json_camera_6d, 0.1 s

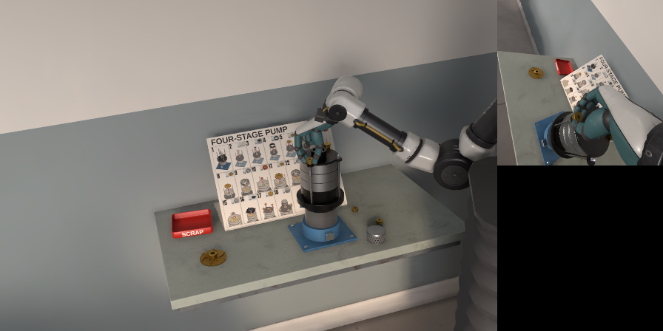R 169 -18 1414, 9 90 43, -80 -19 57, 12, tips 16 33 124, 23 60 125, 5 59 125, -9 40 58, -21 40 53. Base. Camera 880, -9 -90 -43
{"arm": {"position": [0.169, -0.018, 1.414], "rotation": [-0.590, 0.395, -0.704, -0.802, -0.186, 0.567], "gripper": 0.012, "thumb": [0.016, 0.033, 0.124], "index": [0.023, 0.060, 0.125], "middle": [0.005, 0.059, 0.125], "ring": [-0.009, 0.040, 0.058], "little": [-0.021, 0.040, 0.053]}, "base": [0.000, 0.000, 0.000]}

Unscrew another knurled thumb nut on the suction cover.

{"arm": {"position": [0.169, -0.019, 1.415], "rotation": [-0.144, 0.436, -0.889, -0.985, 0.021, 0.170], "gripper": 0.000, "thumb": [0.016, 0.054, 0.116], "index": [0.022, 0.051, 0.122], "middle": [0.006, 0.050, 0.121], "ring": [-0.010, 0.041, 0.057], "little": [-0.021, 0.040, 0.052]}, "base": [0.000, 0.000, 0.000]}
